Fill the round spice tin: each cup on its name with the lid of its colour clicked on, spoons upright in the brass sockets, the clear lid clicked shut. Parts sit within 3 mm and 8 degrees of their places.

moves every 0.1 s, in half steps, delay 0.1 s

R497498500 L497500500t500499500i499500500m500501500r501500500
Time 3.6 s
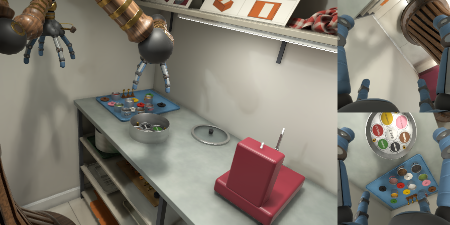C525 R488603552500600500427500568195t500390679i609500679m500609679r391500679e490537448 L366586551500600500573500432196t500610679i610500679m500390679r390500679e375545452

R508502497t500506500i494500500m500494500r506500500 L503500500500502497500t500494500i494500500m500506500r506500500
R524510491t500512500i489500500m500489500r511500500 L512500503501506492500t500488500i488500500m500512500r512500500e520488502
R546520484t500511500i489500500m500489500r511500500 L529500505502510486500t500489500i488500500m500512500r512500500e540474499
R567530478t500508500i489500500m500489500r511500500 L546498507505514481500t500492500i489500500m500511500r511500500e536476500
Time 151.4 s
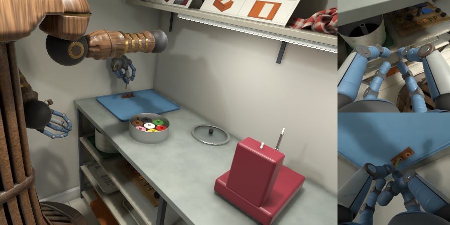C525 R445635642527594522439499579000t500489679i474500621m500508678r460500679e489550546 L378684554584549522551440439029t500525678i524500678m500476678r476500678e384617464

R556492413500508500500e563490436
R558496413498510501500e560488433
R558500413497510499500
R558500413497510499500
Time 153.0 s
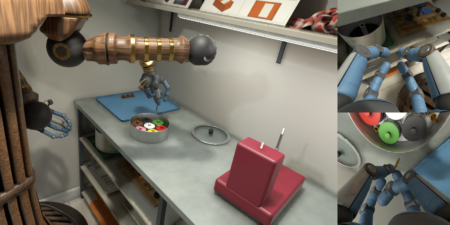C525 R499633565532594513465499594000t500489679i474500621m500508678r460500679e529541470 L379683554584549522551440439029t500525678i524500678m500476678r476500678e384618464

R547504428497506499500e499494416
R533506448e498496436
R520510469e498504462
R507504486e500502483
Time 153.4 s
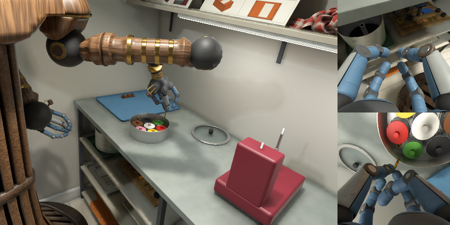C525 R510635549532594511469500595000t500489679i474500621m500508678r460500679e529539451 L379684554584549522551440439029t500525678i524500678m500476678r476500678e384618464

R500500496e501500491
R497498499500500500500e500500496
hold
R496500500
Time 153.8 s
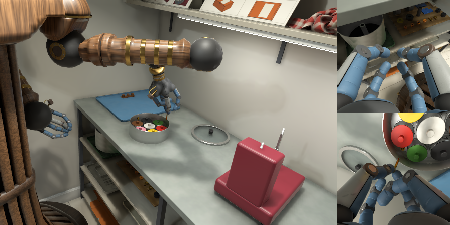C525 R511635547532594511469500595000t500489679i474500621m500508678r460500679e529540449 L379684554584549522551440439029t500525678i524500678m500476678r476500678e384618464

R496514500
R496530500
R496544500
R496550500
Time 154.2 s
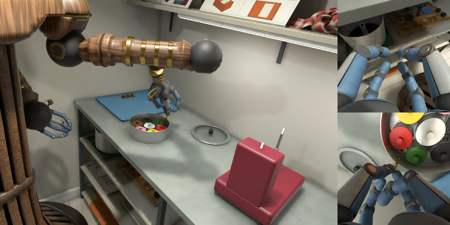C525 R511639547532594511469500595000t500489679i474500621m500508678r460500679e529542450 L379684554584549522551440439029t500525678i524500678m500476678r476500678e384618464

R497540499
R497528499e500516506
R497522499
R496518501
